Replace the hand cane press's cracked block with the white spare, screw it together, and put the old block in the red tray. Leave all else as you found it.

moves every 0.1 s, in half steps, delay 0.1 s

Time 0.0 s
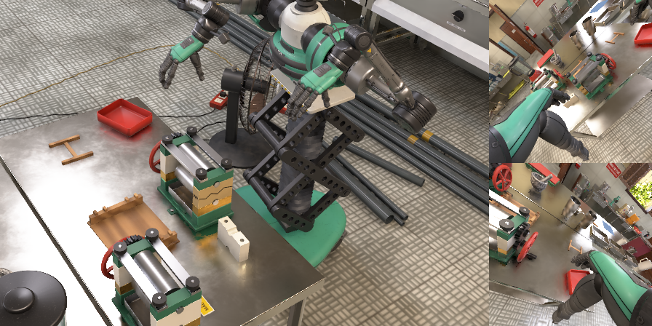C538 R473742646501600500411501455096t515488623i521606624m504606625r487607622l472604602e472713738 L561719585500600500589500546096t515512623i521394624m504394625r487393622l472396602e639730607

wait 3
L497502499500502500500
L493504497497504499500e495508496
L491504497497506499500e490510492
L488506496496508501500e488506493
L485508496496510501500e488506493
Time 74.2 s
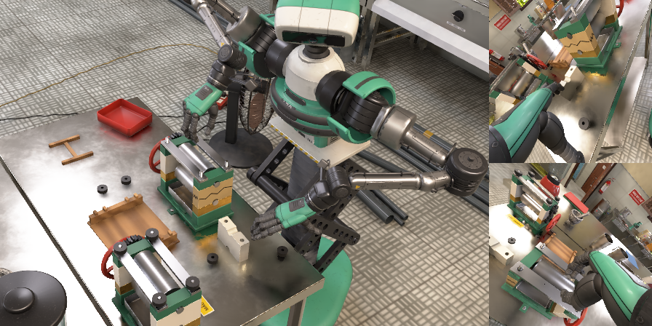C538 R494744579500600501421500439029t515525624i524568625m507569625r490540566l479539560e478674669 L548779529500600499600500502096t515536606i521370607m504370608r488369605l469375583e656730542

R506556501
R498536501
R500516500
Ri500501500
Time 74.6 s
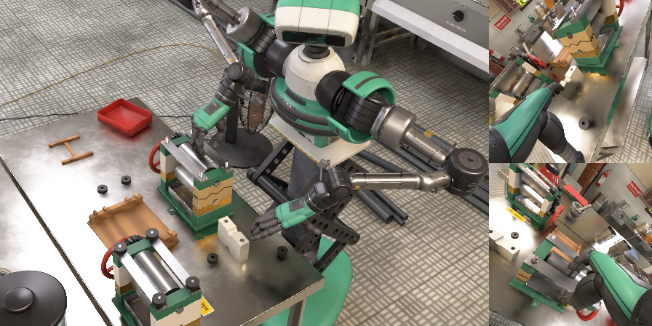C538 R495753579500600500419500441028t515525624i523567625m507568625r490540566l479539560e477676665 L548779529500600499600500502096t515536606i521370607m504370608r488369605l469375583e656730542

hold
Ri500503501
Rm499501501
Rt500503501i500498501m500497501
R498502501t500504500i501496500m500496500
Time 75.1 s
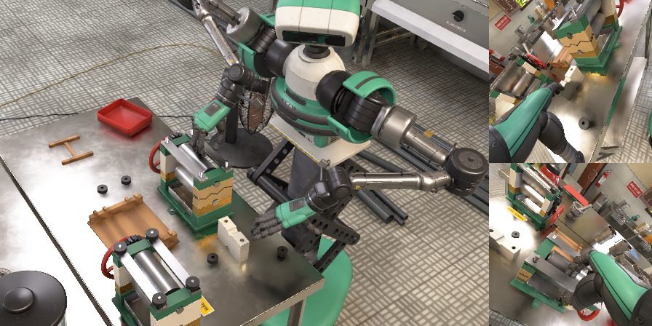C538 R495753579500600500420500441028t515525624i523567625m506568625r490540566l479539560e477676665 L548779529500600499600500502096t515536606i521370607m504370608r488369605l469375583e656730542

Rt500505500i501495500m500495500
Rt500505500i500500499m500495500
Rt500503499i499498499m500499499l500500499
Rt501514496i499493498m500495497r500500498l500500498
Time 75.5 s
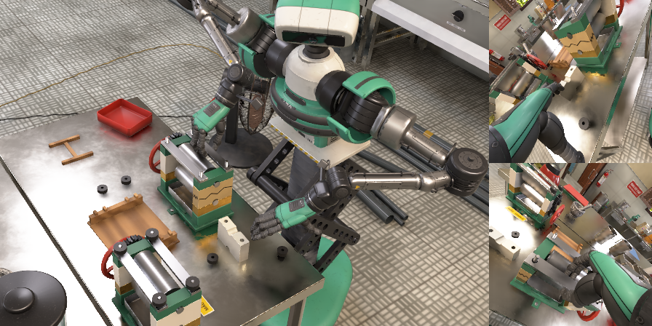C538 R495754579500600500420500441021t515528624i524564625m506564625r490540566l479539560e477676665 L548779529500600499600500502096t515536606i521370607m504370608r488369605l469375583e656730542

Rt502524492i498487497m499490495r500500497l501500497
Rt502527490i498486496m499487495r500500497
Ri498485495m499487495r500500497l501501497
Rt503527490r500500497
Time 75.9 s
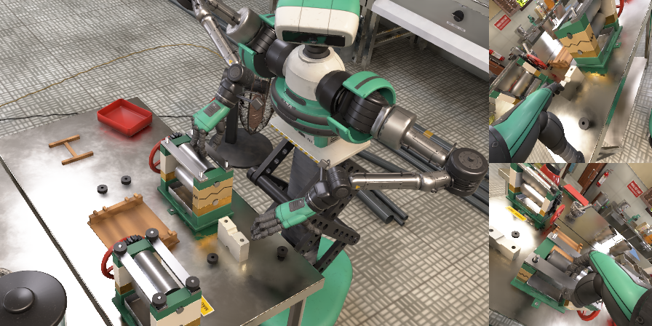C538 R495754579500600500420500441018t515530624i524563625m506563625r490540562l479539556e477676665 L548779529500600499600500502096t515536606i521370607m504370608r488369605l469375583e656730542

Rr500500497l500500498
Rr500500497l500500498
hold
R500498500r500501498l500501498
R500494500
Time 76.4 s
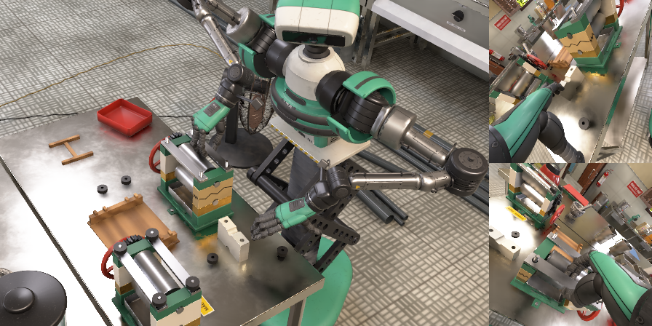C538 R495754579500600500420500441018t515530624i524563625m506563625r491540559l479540553e477676665 L548779529500600499600500502096t515536606i521370607m504370608r488369605l469375583e656730542

R500486500
R499472498r499501499l500501498
R500462500
R502456499e512484514
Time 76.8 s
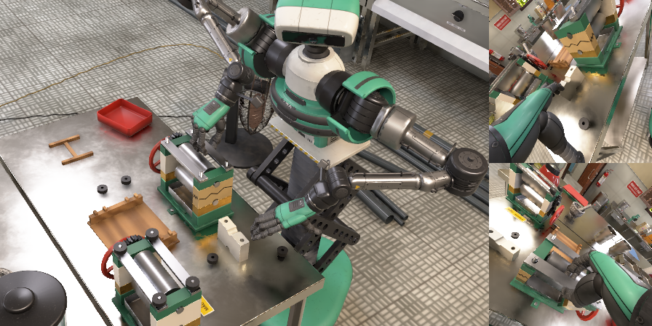C538 R495749579500600501420501441018t515530624i524563625m506563625r490541557l478541551e478675667 L548779529500600500600500502096t515536606i521370607m504370608r488369605l469375583e656730542

R500452500500502500500r500501499
R497450502
R482454509
R451466523
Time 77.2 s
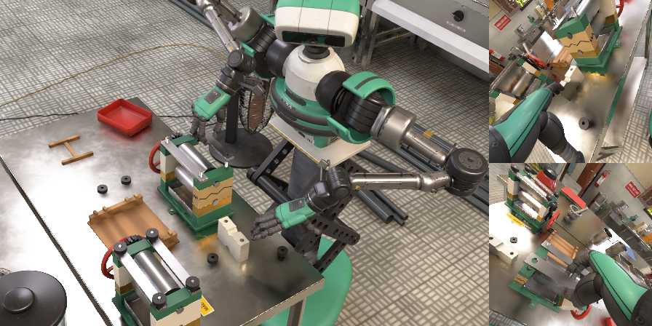C538 R495741580500600500419501441018t515530624i524563625m506563625r490542556l478542551e479673671 L548779529500600500600500502096t515536606i521370607m504370608r488369605l469375583e656731542

R422478537
R402490548e478530579
R397496551e481536580
R396496550e484540578
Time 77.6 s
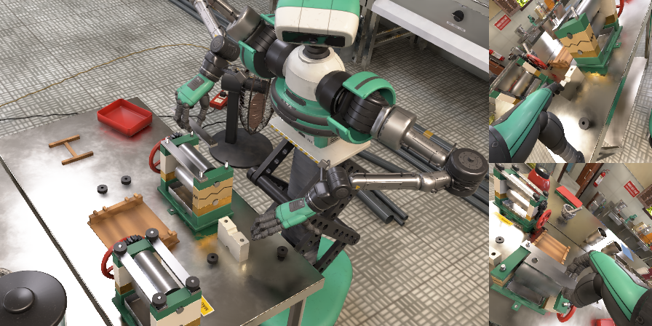C538 R476738589501600500419501441018t515530624i524563625m506563625r490542556l478542551e475679686 L548779529500600500600500502096t515536606i521370607m504370608r488369605l469375583e656731542

R396496550e488542568
R396496550e493540565
R396500550e494540557
R397512551e496542548
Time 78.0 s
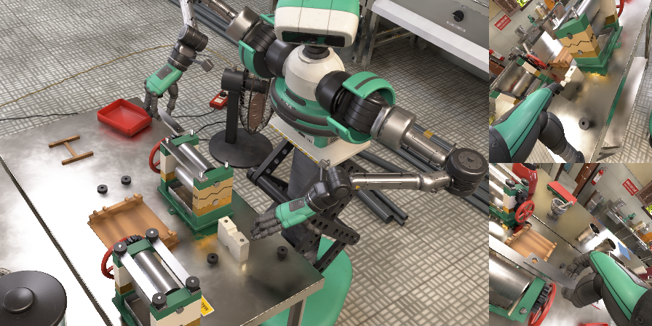C538 R457738598501600501419501441018t515530624i524563625m506563625r490542556l478542551e472688699 L548779529500600500600500502096t515536606i521370607m504370608r488369605l469375583e656731542

R401524549e496542541
R407544545e495542532
R412556541
R417566541e491552523
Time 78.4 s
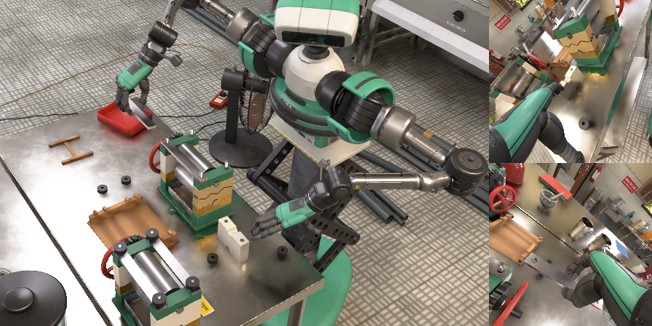C538 R437745608501600501419501441018t515530624i524563625m506563625r490542556l478542551e471697707 L548779529500600499600500502096t515536606i521370607m504370608r488369605l469375583e656731542

R418570540
R420572539
R420570539
R420570539e492538503
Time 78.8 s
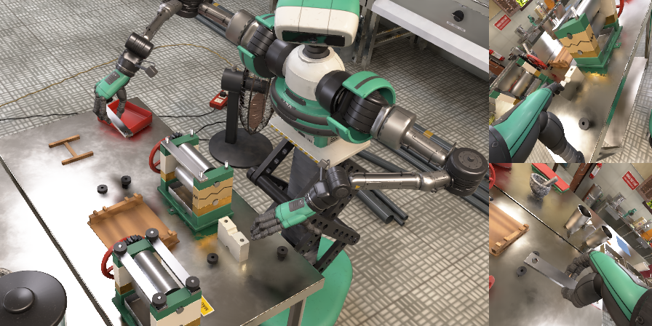C538 R420760616501600501419502441018t515530624i524563625m506563625r490542556l478542551e470705710 L548779529500600499600500502096t515536606i521370607m504370608r488369605l469375583e656730542

R420570539
R422572537
R422568535499502503500
R428566533
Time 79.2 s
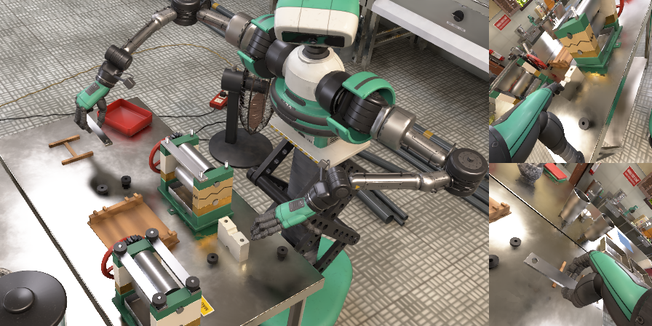C538 R404775624501600501419502441018t515530624i524563625m506563625r490542556l478542551e468712708 L548779529500600499600500502096t515536606i521370607m504370608r488369605l469375583e656731542

R443560526
R464552514
R483538504
hold
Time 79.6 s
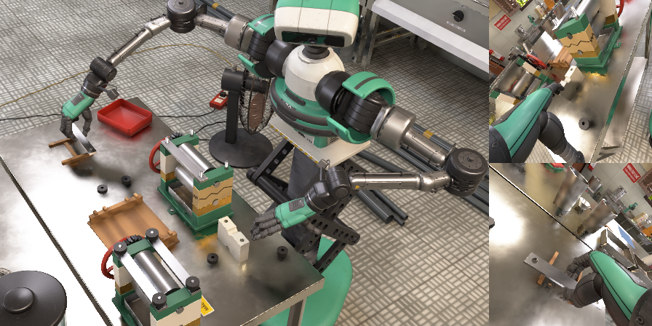C538 R393788629500600501419501442018t515530624i524563625m506563625r490542556l478542551e466716704 L548779529500600499600500502096t515536606i521370607m504370608r488369605l469375583e656731542

R502502499
hold
hold
R502506499e501492497
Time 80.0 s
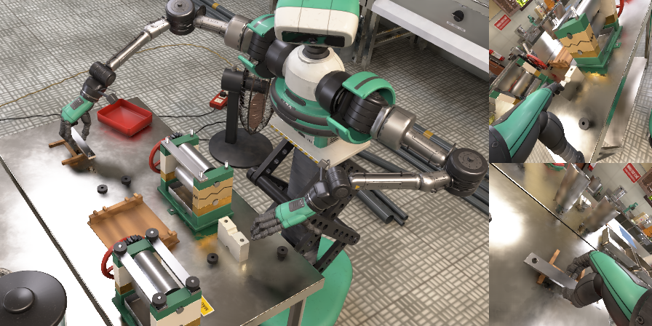C538 R393789629500600501419501442018t515530624i524563625m506563625r490542556l478542551e466716704 L548779529500600499600500502096t515536606i521370607m504370608r488369605l469375583e656731542

R503514501500502500500e499496496
R503518501e497506495
R502516499e499510498
hold
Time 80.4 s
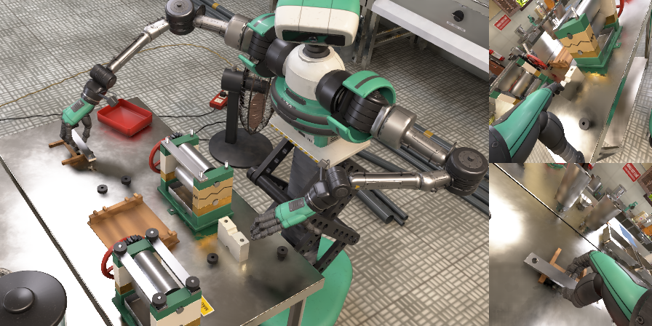C538 R393793629500600501418501442018t515529624i524563625m506563625r490542556l478542551e465717703 L548779529500600500600500502096t515536606i521370607m504370608r488369605l469375583e656731542

hold
hold
hold
R501500502t501521493i498489496m500491496r500501500
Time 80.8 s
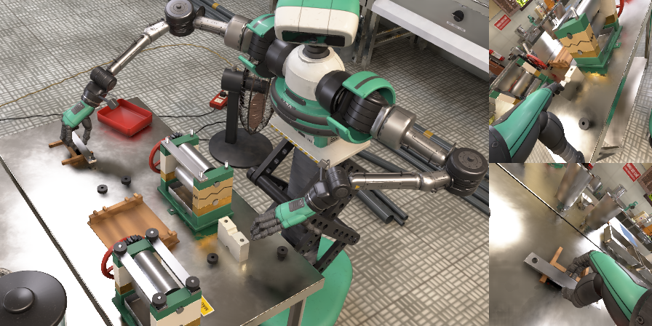C538 R393793629500600501418501442019t515529624i524563625m506563625r490543556l478542551e465717703 L548779529500600499600500502096t515536606i521370607m504370608r488369605l469375583e656730542

Rt500507498i499496499m500497499
Rt500499500i500501500m500501500r500499500
Rt500499500i500501500r500499500
Rt500499500i500502500m500502500
Rt500498500i500502500m500502500
Rt500496500i500504500m500504500
Rt500497500m500503500
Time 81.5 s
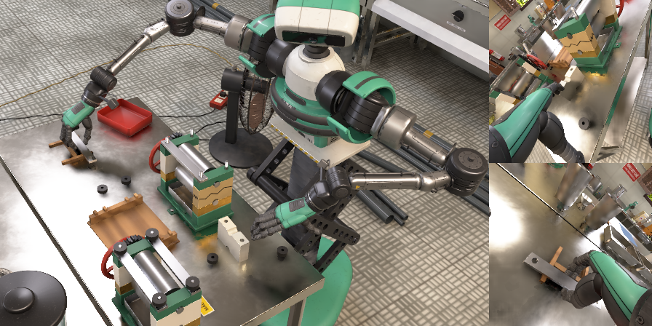C538 R393793629500600501418501443026t515525624i524567625m506567625r490542556l478542551e466717703 L548779529500600499600500502096t515536606i521370607m504370608r488369605l469375583e656730542

Rt500499500r500498503l500499501
Rr500499506l500498505
R502496499r500499505l500499504
R502478499l501499506
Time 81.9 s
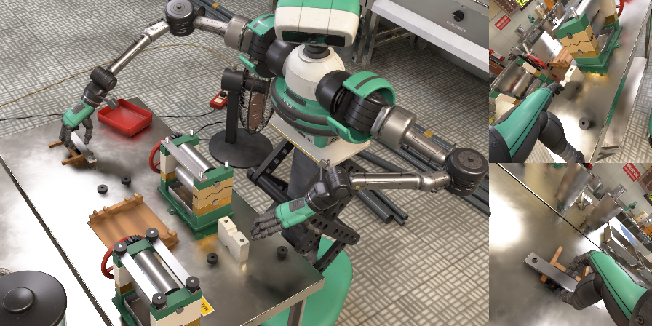C538 R393793629500600501418501443029t515524624i524569625m506569625r490540561l478540555e466717703 L548779529500600499600500502096t515536606i521370607m504370608r488369605l469375583e656730542

R505456497r500500502
R521436484r500500502l501499504
R539426472r500500502l500500502
R554422462r500500502
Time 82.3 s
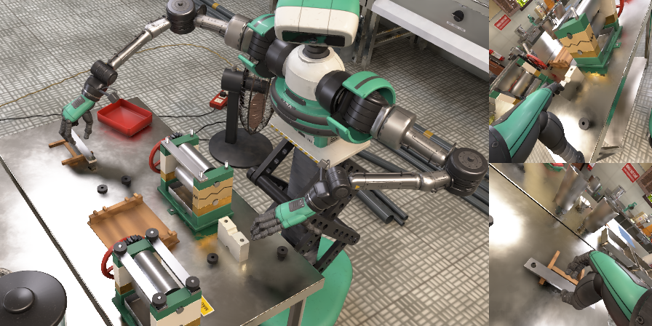C538 R396784627500600501418501442029t515524624i524569625m506569625r490540564l479539559e467714706 L548779529500600499600500502096t515536606i521370607m504370608r488369605l469375583e656730542

R564422455r500500502
R567424453e506470501 Le500502500
R567424453
R567424453
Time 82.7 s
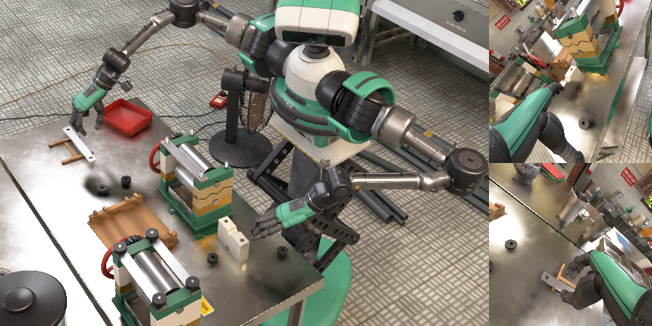C538 R409768618500600501418500443029t515524624i524569625m506569625r490540566l479539560e468708707 L548779529500600499600500502096t515536606i521370607m504370608r488369605l469375583e656731542

R567424453
R567424453
R567424453e501462476
R567426453500498500500e502458474
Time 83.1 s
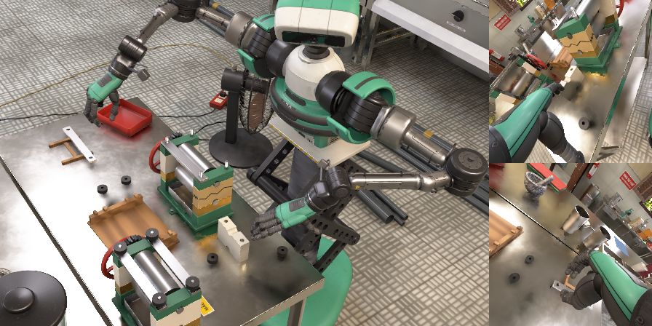C538 R424751607500600501418500443029t515524624i524569625m506569625r490540566l479539560e468702703 L548779529500600499600500502096t515536606i521370607m504370608r488369605l469375583e656731542

R571430451
R576442445
R584462442501498497500
R586480438e501466447
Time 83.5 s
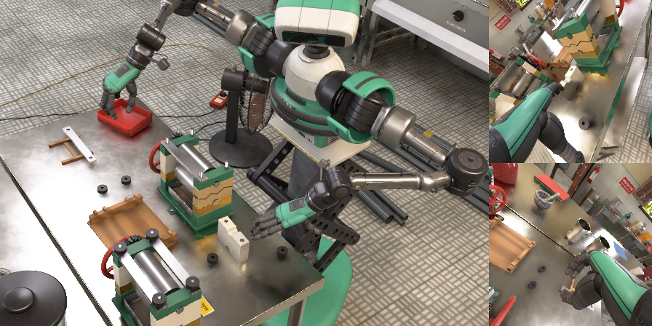C538 R440739596500600501419500442029t515524624i524569625m506569625r490540566l479539560e468695695 L548779529500600499600500502096t515536606i521370607m504370608r488369605l469375583e656730542

R590496436e502466441
R590508436e503470436
R590510436e505472432
R591512438
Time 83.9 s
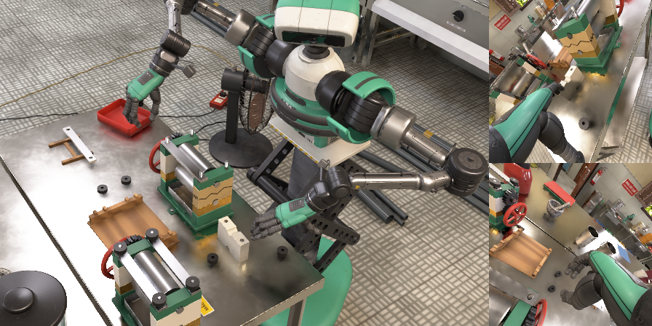C538 R455739584500600501419501442029t515524624i524569625m506569625r490540566l479539560e469688682 L548779529500600499600500502096t515536606i521370607m504370608r488369605l469375583e656731542

R590510436
R588516437
R581524441e517486424
R556542461500498500500e510498446
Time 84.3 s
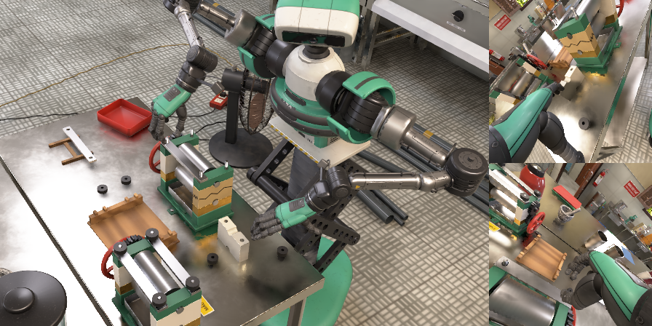C538 R474742571500600501419501442029t515524624i524569625m506569625r490540566l479539560e471685666 L548779529500600499600500502096t515536606i521370607m504370608r488369605l469375583e656731542

R525560483e498512472
R506558498e494516487
R499540503
R498518501
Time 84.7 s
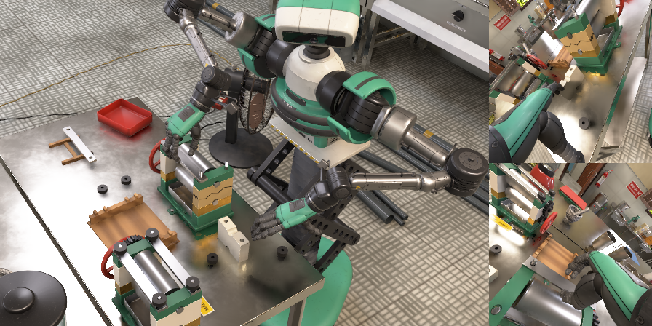C538 R479753568500600501419501441029t515524624i524569625m506569625r490540566l479539560e471687661 L548779529500600499600500502096t515536606i521370607m504370608r488369605l469375583e656730542

hold
hold
hold
R500502500
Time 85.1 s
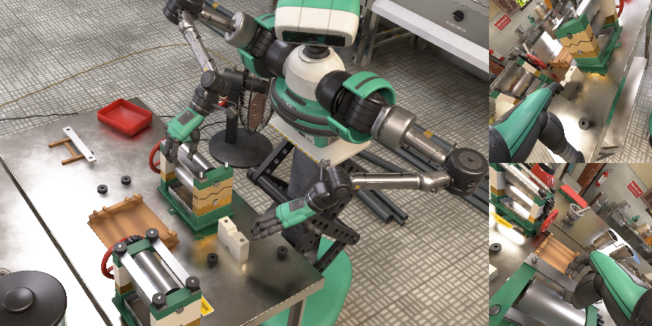C538 R479753567500600501419501441027t514526624i524569625m506569625r490540566l479539560e471687661 L548779529500600499600500502096t515536606i521370607m504370608r488369605l469375583e656730542

Rt501501501i500497500m500497500
Rt501503500i500495500m500495500
Rt501498500i500495500m500495500
Ri500494500m500495500
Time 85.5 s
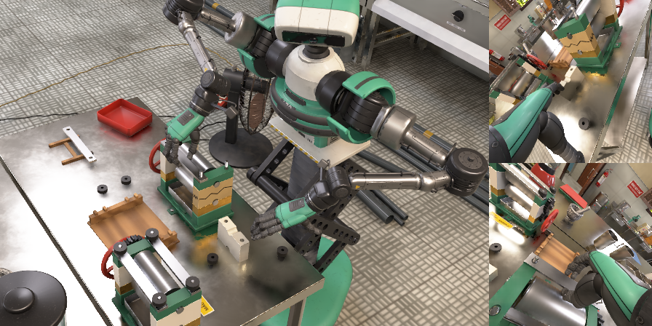C538 R479754567500600501419501441022t514528624i524565626m506565625r490540566l479539560e471687661 L548779529500600499600500502096t515536606i521370607m504370608r488369605l469375583e656730542

Rt501504499i500498499m500498499
Rt502516496i499494497m500495497r500500498l500500498
Rt503526491i498490496m499491495r500500497
Rt503528490i498488496m499488495l501500497
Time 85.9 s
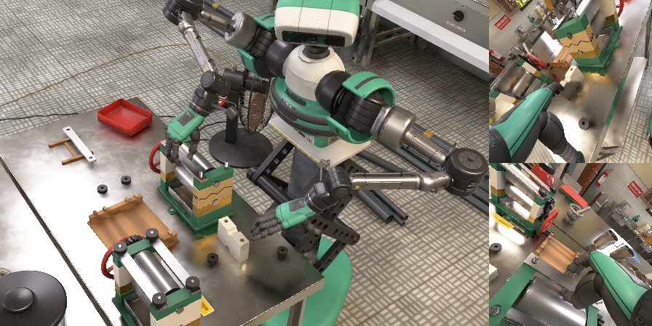C538 R479754567500600501419501441019t515529624i524563625m506563625r490540565l479539559e471687661 L548779529500600499600500502096t515536606i521370607m504370608r488369605l469375583e656730542

Ri498487496r500500497
Rt503526491r500500497l501501497
Rr500500497
Rr500500497l500500498
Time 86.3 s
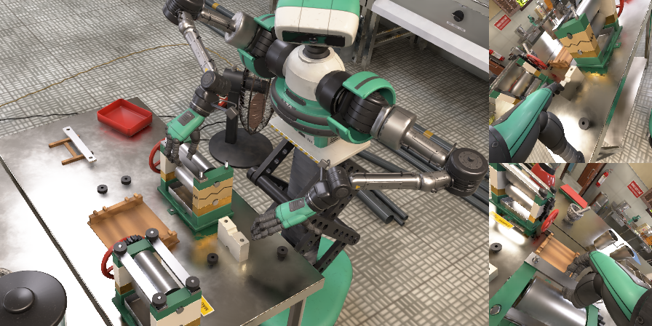C538 R479754567500600501419501441018t514530624i524563625m506563625r490540561l479540555e471687661 L548779529500600499600500502096t515536606i521370607m504370608r488369605l469375583e656730542

Rr500501497l500500498
hold
Rr499501498l500501498
R498500501
